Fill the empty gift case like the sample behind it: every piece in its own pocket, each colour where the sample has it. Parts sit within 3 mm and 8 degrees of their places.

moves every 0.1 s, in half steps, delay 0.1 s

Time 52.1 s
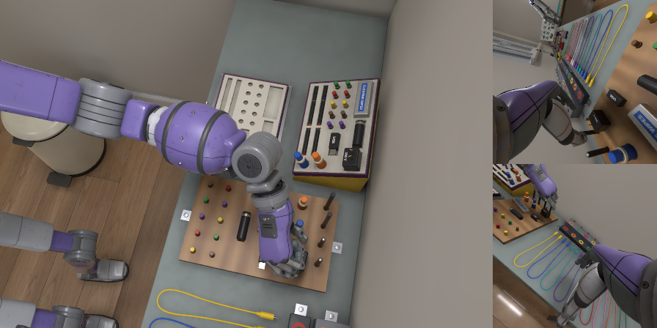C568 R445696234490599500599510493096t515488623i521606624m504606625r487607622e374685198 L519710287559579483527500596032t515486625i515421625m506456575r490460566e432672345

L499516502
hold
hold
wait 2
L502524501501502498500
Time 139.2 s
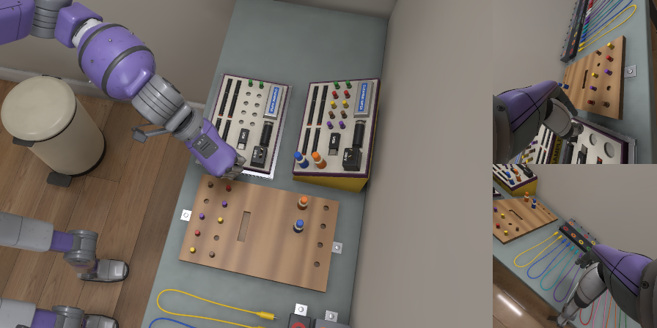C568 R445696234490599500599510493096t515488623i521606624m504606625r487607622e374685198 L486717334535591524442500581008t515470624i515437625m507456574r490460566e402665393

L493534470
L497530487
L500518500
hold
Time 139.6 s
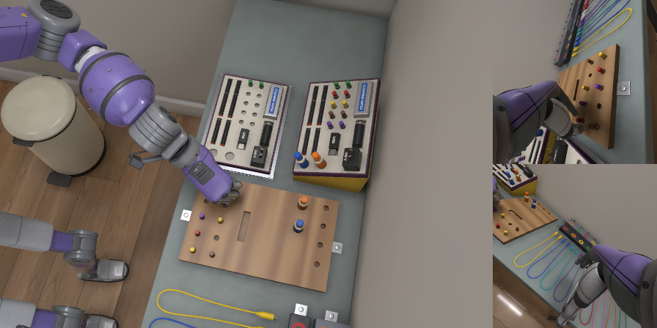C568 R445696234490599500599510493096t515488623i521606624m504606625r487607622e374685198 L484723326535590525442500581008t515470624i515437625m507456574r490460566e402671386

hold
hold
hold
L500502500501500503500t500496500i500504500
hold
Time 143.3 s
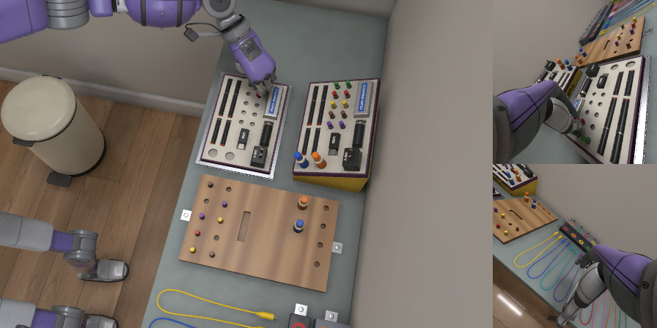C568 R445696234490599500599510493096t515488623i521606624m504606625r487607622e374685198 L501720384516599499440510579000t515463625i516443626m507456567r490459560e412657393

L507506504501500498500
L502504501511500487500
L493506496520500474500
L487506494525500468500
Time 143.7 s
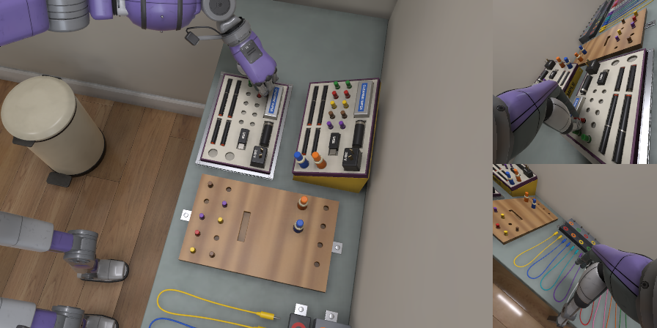C568 R445696234490599500599510493096t515488623i521606624m504606625r487607622e374685198 L502722384521598503440511579000t515463625i516443626m507456567r490459560e412658392

L488506492524500470500
L493504492514500480500
L496506496
L498504499501500498500
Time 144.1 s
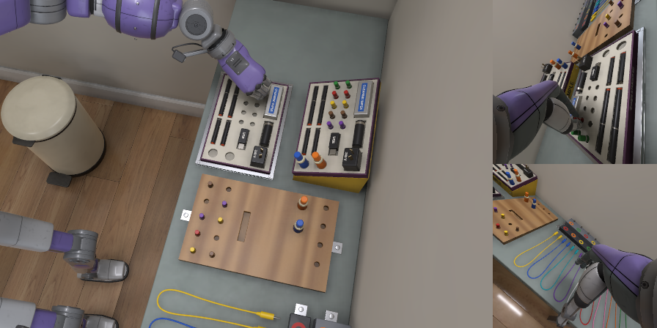C568 R445696234490599501599510493096t515488623i521606624m504606625r487607622e374685198 L501723383538591516442510581000t515463625i516443626m507456567r490459560e401658398

hold
hold
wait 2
Lt501497499i500503499
L501502498t500501500i500501500
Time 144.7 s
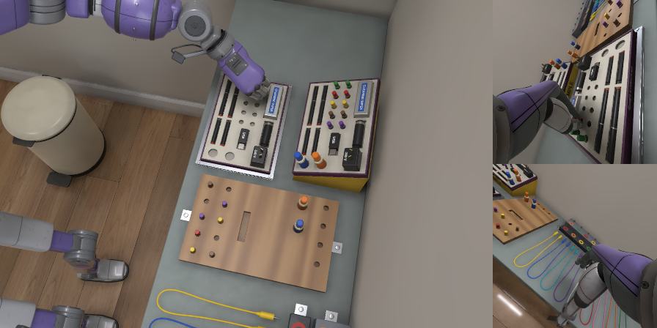C568 R445696234490599500599510493096t515488623i521606624m504606625r487607622e374685198 L501723383538591516442510581000t515463625i516443626m507456567r490459560e401658398

Li500499500
Lt500502500i500498500
Lt500502500i500497500
L500498500t500503500i499497500
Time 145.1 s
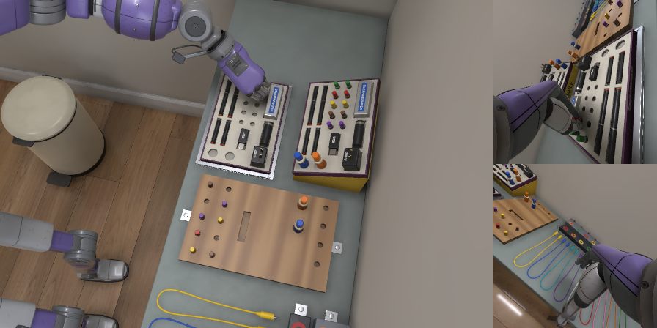C568 R445696234490599500599510493096t515488623i521606624m504606625r487607622e374685198 L501723383538591516442510581001t515464625i516442626m507456567r490459560e401659398

L500488500t500506500i499496500m500500502r500501502
L497476496t500505500r500501504
L486472469t500503500r500501505e489472522
L474476436502500501500m499500502
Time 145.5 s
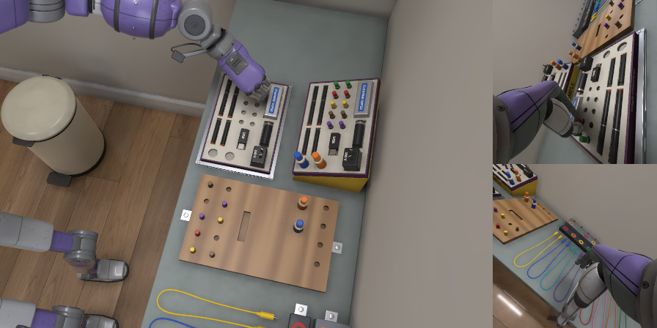C568 R445696234490599500599510493096t515488623i521606624m504606625r487607622e374685198 L501721383538591516442510581007t515469625i515438626m507456569r490460562e400657399

L462484410504502502500t500499500r500500502
L458488396m500500502r500500501
L456496391501500503500m500500502
L456498391503500504500m500500502r500500501
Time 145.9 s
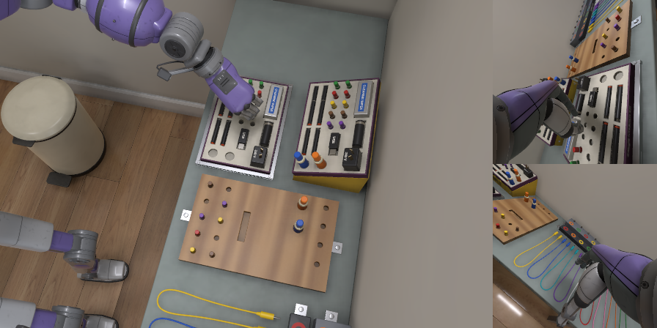C568 R445696234490599500599510493096t515488623i521606624m504606625r487607622e374685198 L494717367538591518443508581008t515469625i515437626m506456571r490460565e397653402

L457500394504500502500m500500502
L456498391504500502500m500500502
L457500394504498502500
L459502395m500501501
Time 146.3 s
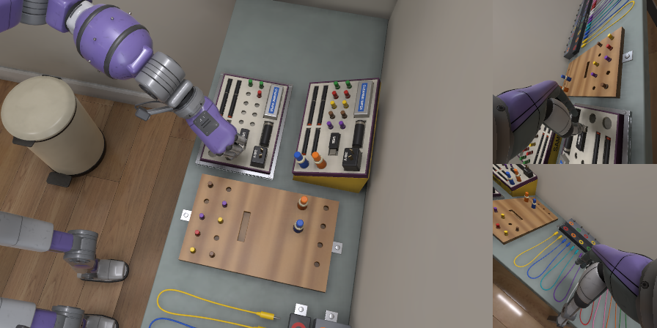C568 R445696234490599500599510493096t515488623i521606624m504606625r487607622e374685198 L485717344536591520442505582008t515469625i515437626m506456573r490460566e396661398

L459504395504500502500
L457506394
L456508391504500502500
L456512395504500502500
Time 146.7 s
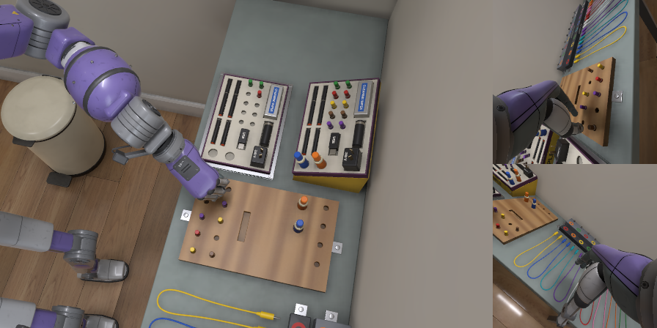C568 R445696234490599500599510493096t515488623i521606624m504606625r487607622e374685198 L477718323535591522442503581007t515469625i515437626m506457574r490460566e397673387

L463518408504500502500
L469522427
L482526460
L492528485
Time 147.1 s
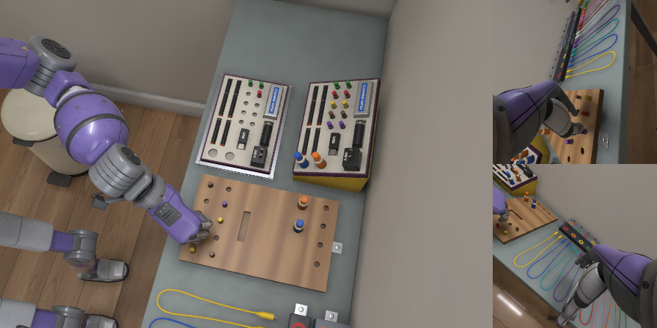C568 R445696234490599500599510493096t515488623i521606624m504606625r487607622e374685198 L470720305534591524442500581007t515469625i515437626m506457574r490460566e397684373

L500520500
hold
hold
hold
Lt501500499
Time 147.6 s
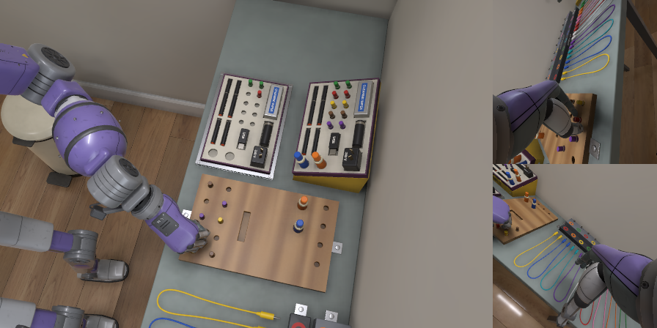C568 R445696234490599500599510493096t515488623i521606624m504606625r487607622e374685198 L468725302534591524442500581007t514469625i515437626m506457574r490460566e396685371

hold
Li500501499
hold
Lt500499501i501504500
L503500499502502501500t500497501
L504502497
Lt500494500i500505500
Lt500494500i500505500
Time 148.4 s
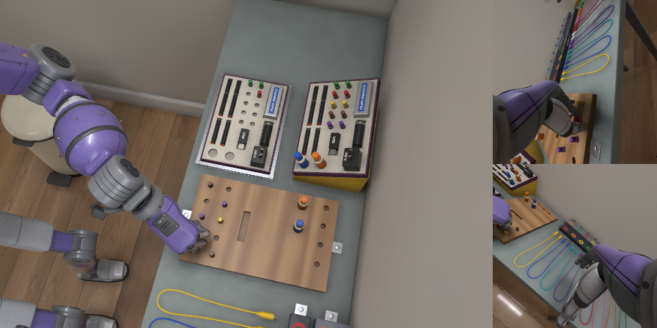C568 R444696234490599500599510493096t515488623i521606624m504606625r487607622e374685198 L469724302534591524442500582004t515468625i516440626m506457574r490460566e397685371

Lt500494500i500505500
L502500501t500498499i500503499
L501490503t501494498i501506498m500500499r500500499
L502474505t501492497i502509497m500500497r500500497
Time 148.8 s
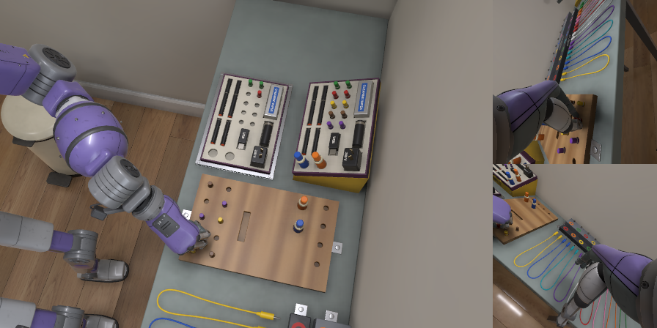C568 R445696234490599500599510493096t515488623i521606624m504606625r487607622e374685198 L469724301534591524443500582000t515463625i516442626m506457574r490460566e397685370

L509456522499500502500t501494498i501506498
L516452544497500505500t501495498i501505498m500500497r500500497
L525458571495500506500m500500497r500500497
L532466589495500506500r500499498
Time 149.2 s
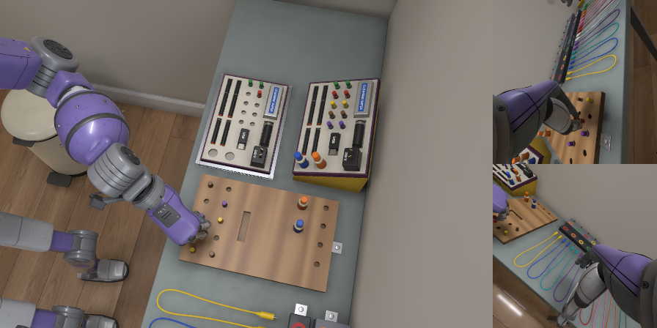C568 R445696234490599501599510493096t515488623i521606624m504606625r487607622e374685198 L470717306533592524443499582000t515463625i516443626m506457571r490460563e399682375

L533476599494498508500t500495499
L534482602496498509500
L534488602496500509500
L536492603494500508500
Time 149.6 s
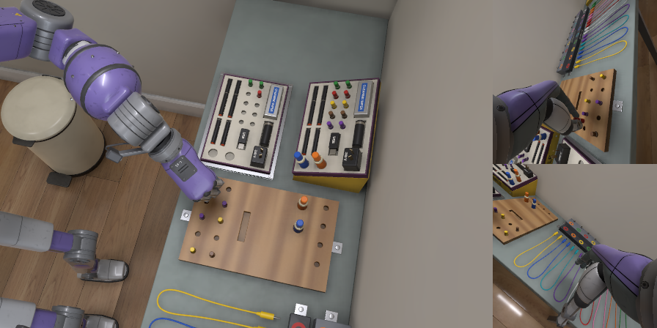C568 R445696234490599501599510493096t515488623i521606624m504606625r487607622e374685198 L476712325528594520442500582000t515463625i516443625m507457569r490459561e399671389

L536494603494500508500
L534496602494500508500
L535498600494500508500
L534504602494500508500
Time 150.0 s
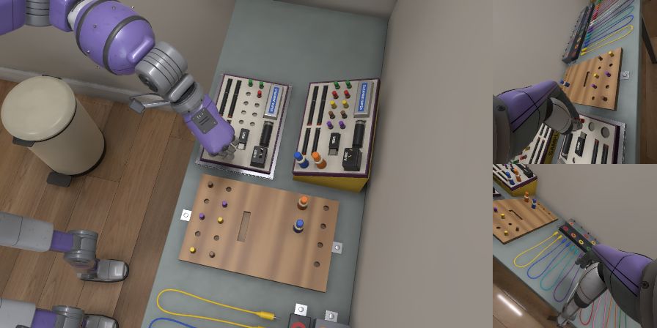C568 R445696234490599501599510493096t515488623i521606624m504606625r487607622e374685198 L483710346522596516442500582000t515463625i516443625m507457569r490459561e398659399

L535506600494500508500
L533508599496500509500
L533514599496500509500t501494498m500500499r500500499
L532522594496500509500t501493498
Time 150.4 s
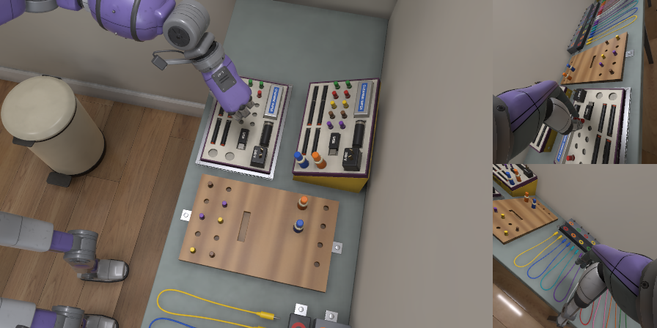C568 R445696234490599500599510493096t515488623i521606624m504606625r487607622e374685198 L490712367516598512442500582000t515463625i516443625m507457569r490459561e400654401

L526530578495500506500i500506498m500499498r500499498
L520534559497500505500t501492498i501507498m500499498
L509532531m500500497r500499498
L504524511m500500498
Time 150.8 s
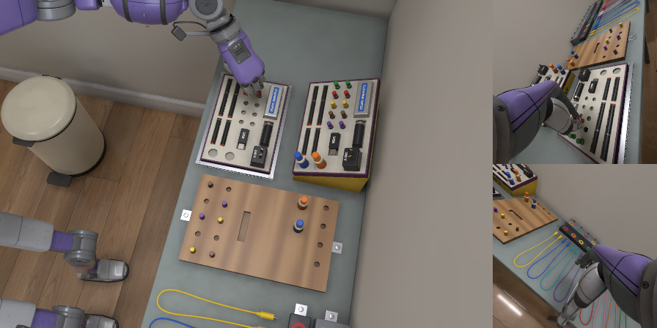C568 R445696234490599500599510493096t515488623i521606624m504606625r487607622e374685198 L495717383511599508443500582000t515463624i516443625m507456567r490458559e406656397

Lt501495498i501505498
Lt501496499m500500501r500500501
Li500505499m500500502r500501501
Lr500501502
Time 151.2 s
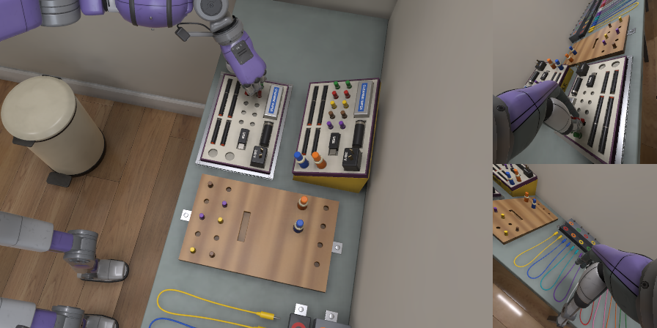C568 R445696234490599500599510493096t515488623i521606624m504606625r487607622e374685198 L495720384511599508443500582000t515463624i516443625m507456565r490458558e407658395

hold
hold
hold
L500506504494496495500
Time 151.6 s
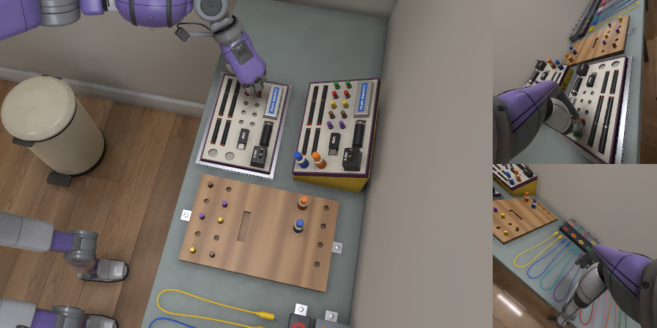C568 R445696234490599500599510493096t515488623i521606624m504606625r487607622e374685198 L495720384511599509442499582000t515463625i516443626m507456567r490459560e407658395

L502510510488494492500
L504510511490496493500
L506506505496498494500
L501506498509500487500
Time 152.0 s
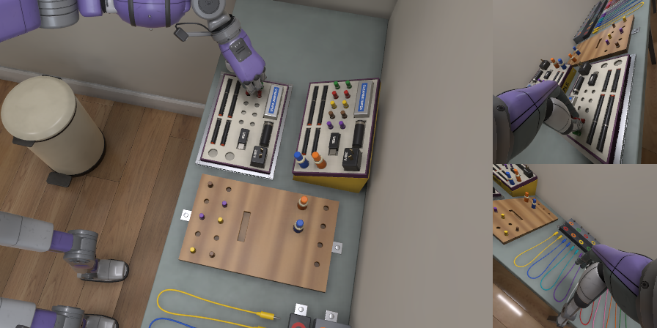C568 R445696234490599500599510493096t515488623i521606624m504606625r487607622e374685198 L496721386515599504440506580000t515463625i516443626m507456567r490459560e406659395

L494506495519500476500
L487506494525500468500
L488504492523500467500
L492506494515500478500
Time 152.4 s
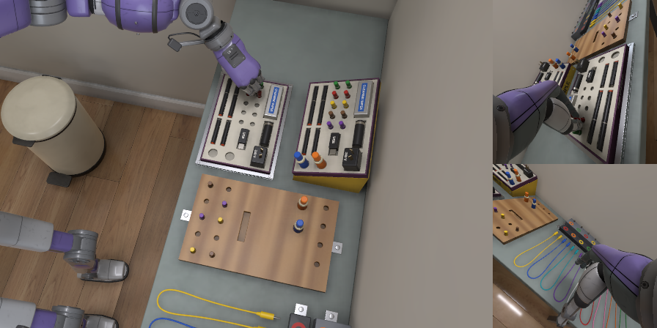C568 R445696234490599501599510493096t515488623i521606624m504606625r487607622e374685198 L496722386526596512441506580000t516463625i516443626m507456567r490459560e399660398

L496506496
hold
hold
hold
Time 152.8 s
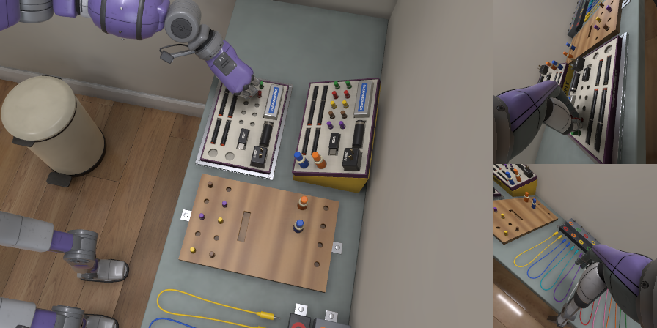C568 R445696234490599500599510493096t515488623i521606624m504606625r487607622e374685198 L495723385538590520442506581000t516463625i516443626m507456567r490459560e394659399

hold
hold
L500502500t500498499i501502499
Lt500499500i500501500
L500502500t500501500i500499500
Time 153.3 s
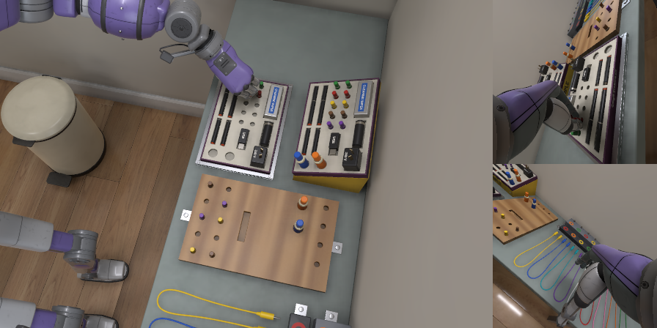C568 R445696234490599500599510493096t515488623i521606624m504606625r487607622e374685198 L495723385538590520442506581000t516463625i516443626m507456567r490459560e394659399

Lt500502500i499498500
Lt500503500i499498500
L500498500t500503500i499497500
L500488500t500505500i499495500m500500502r500501502
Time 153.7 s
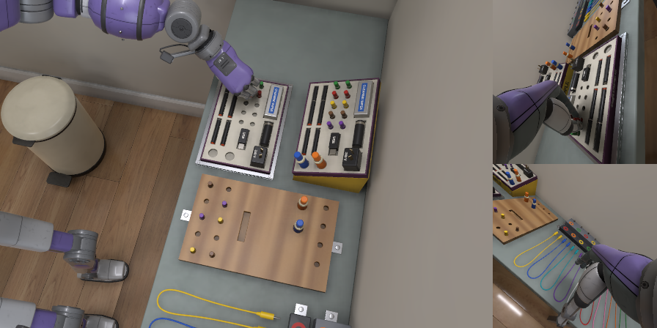C568 R445696234490599500599510493096t515488623i521606624m504606625r487607622e374685198 L495724385538590520442506581002t516465625i516441626m507456567r490459560e394660399

L500476496t500503499r500501504
L495468473i500498499m500500502r500501504
L489466445m500500502r500500504
L483472418502500501500m500500502
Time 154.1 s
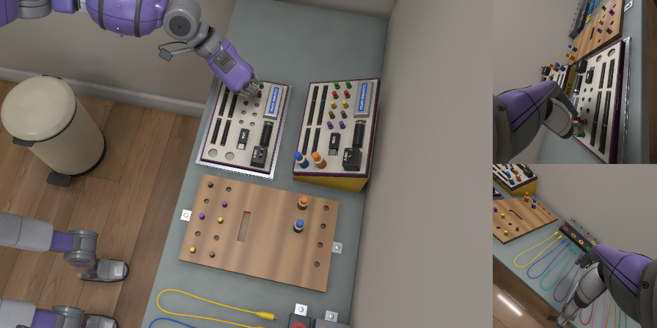C568 R445696234490599500599510493096t515488623i521606624m504606625r487607622e374685198 L495720384538590520442506581008t515469624i515437626m507456569r490460563e394657401

L481482403m499500502
L480490396502500501500m499500502
L479494394501500503500
L478496395m500500502
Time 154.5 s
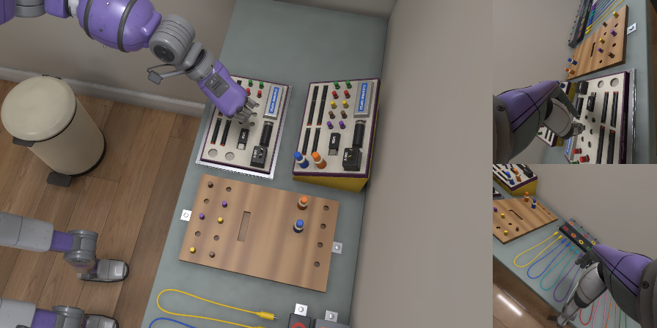C568 R445696234490599500599510493096t515488623i521606624m504606625r487607622e374685198 L491715365537590522442505581008t516469624i516438625m506456572r490460566e393658400

L480498396502500501500
L479502394502502501500
L481504395m500501501
L479506394501500503500
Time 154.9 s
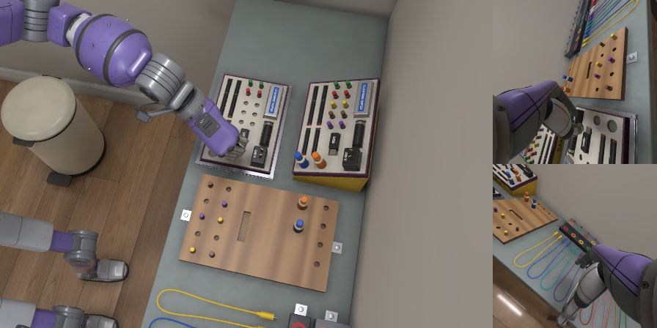C568 R445696234490599500599510493096t515488623i521606624m504606625r487607622e374685198 L487715343536590523442503581008t516469624i516437625m506456573r490460566e395668393

L478508395
L479512398502500501500
L481518399502500501500
L484526416502500501500
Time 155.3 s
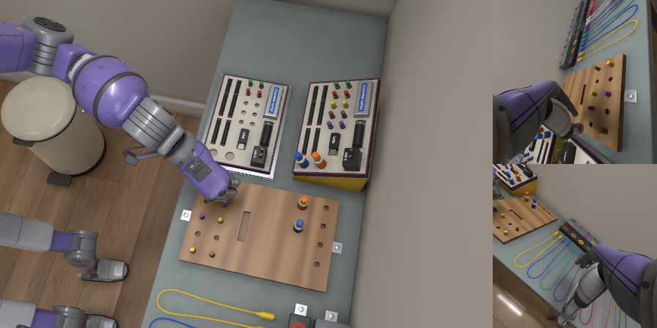C568 R445696234490599500599510493096t515488623i521606624m504606625r487607622e374685198 L483716325535591523442502581007t516469624i516437625m506457574r490460566e398679380

L487532436
L493534465
L496528489
L500518500
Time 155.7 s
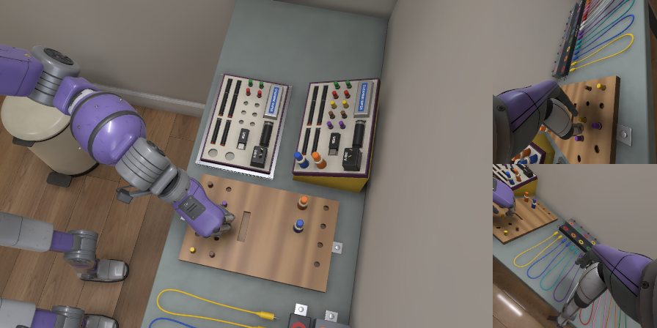C568 R445696234490599500599510493096t515488623i521606624m504606625r487607622e374685198 L481722308535591524442500581007t516469624i516437625m506457574r490460566e399685369

hold
hold
hold
hold
L500502500502502501500t499496500i500504500
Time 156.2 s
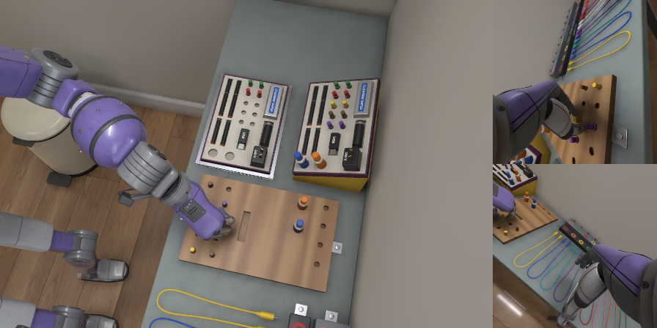C568 R445696234490599500599510493096t515488623i521606624m504606625r487607622e374685198 L481725308535591524442501581007t516469624i516437625m506457574r490460566e398685369

hold
hold
Lt500497500i500505500
Lt500497500
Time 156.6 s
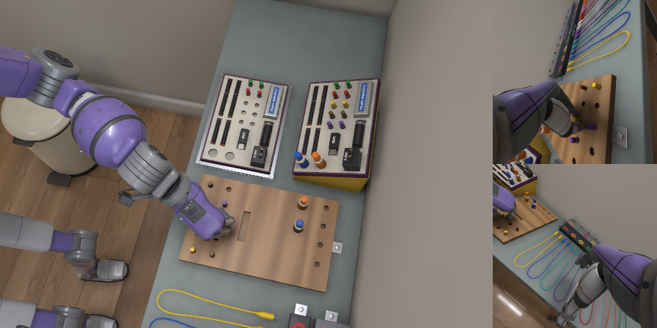C568 R445696234490599500599510493096t515488623i521606624m504606625r487607622e374685198 L481725308535591524442500582002t515466624i516440625m506457574r490460566e399685369

Li500505500
L499488502t500497501i501506500
L502472505t501499500i501505499
L510454525498500504500t501495498i501507497m500500497r500500498
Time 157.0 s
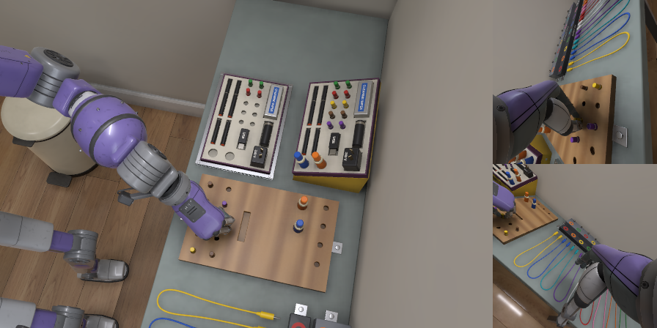C568 R445696234490599500599510493096t515488623i521606624m504606625r487607622e374685198 L480723308535591524442500582000t515464625i516443627m506457574r490460566e399685369

L517448551496500507500t501496498i501504498r500500497
L525452580493500510500t500491498i501506499m500500497
L531462600492500512500i501506499m500500497r500500497
L534474611492500512500i501507498
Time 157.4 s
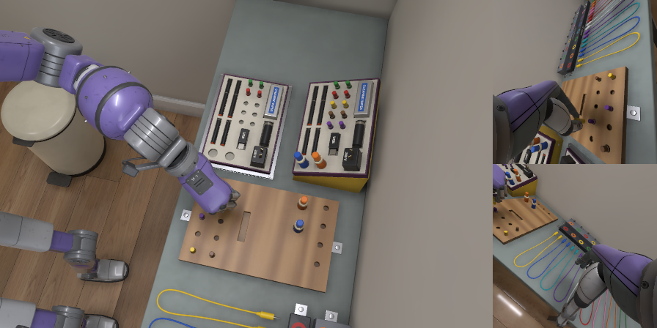C568 R445696234490599501599510493096t515488623i521606624m504606625r487607622e374685198 L483715317531592522442500582000t515464624i516444626m506457571r490460563e402679377

L535484613492500512500
L535490613492498512500
L535494613492498512500
L534500611493500510500e506470523
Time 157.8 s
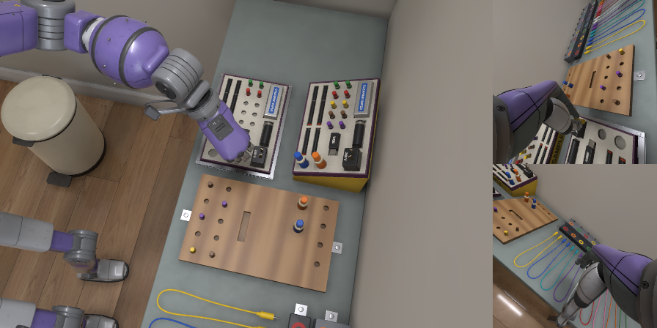C568 R445696234490599501599510493096t515488623i521606624m504606625r487607622e374685198 L490711343522596516442499581000t514463625i516444626m506457569r490460561e402668389

L534506611493500510500
L533514613492500512500t502493498i501508498m500500499r500499499
L533518608493500510500t502492498i501509498m500499498
L527532589496500509500i501510497r500499498
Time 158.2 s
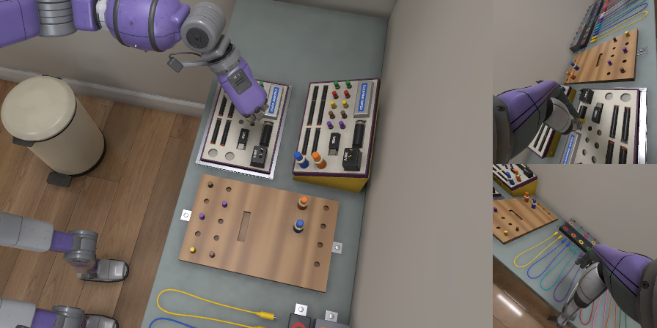C568 R445696234490599501599510493096t515488623i521606624m504606625r487607622e374685198 L497712366515598511442500582000t515463625i516444626m506457569r490459561e405663393

L521540566496500507500t502491497i502511496m500499498r500499498
L511536532m500500498r500499498
L505524513i501509497m500500498r499499498
L500512500t501491498i501508498
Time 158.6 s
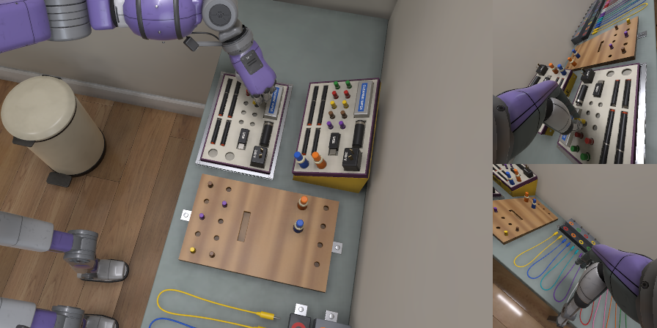C568 R445696234490599500599510493096t515488623i521606624m504606625r487607622e374685198 L500719377511599508442500582000t515464625i517445626m506456566r490458559e411662390

Lt501493498i501506498r500501500
Lm500500501r500501501
Lm500500502r500501502
hold
